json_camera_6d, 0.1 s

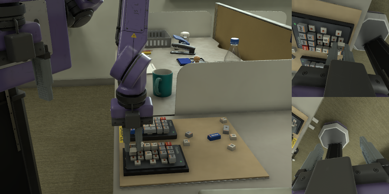R -204 10 464, 1 91 40, -57 34 -75, 94. L -33 119 726, 0 88 48, -100 4 -8, 17. Base. Camera 466, -1 -91 -40
{"right": {"position": [-0.204, 0.010, 0.464], "rotation": [0.823, 0.224, -0.522, -0.568, 0.337, -0.751], "gripper": 0.094}, "left": {"position": [-0.033, 0.119, 0.726], "rotation": [0.092, 0.473, -0.876, -0.996, 0.044, -0.081], "gripper": 0.017}, "base": [0.000, 0.000, 0.000]}

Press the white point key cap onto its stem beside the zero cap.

{"right": {"position": [-0.204, 0.010, 0.464], "rotation": [0.823, 0.224, -0.521, -0.568, 0.337, -0.751], "gripper": 0.094}, "left": {"position": [-0.032, 0.121, 0.727], "rotation": [0.091, 0.473, -0.876, -0.996, 0.044, -0.080], "gripper": 0.015}, "base": [0.000, 0.000, 0.000]}
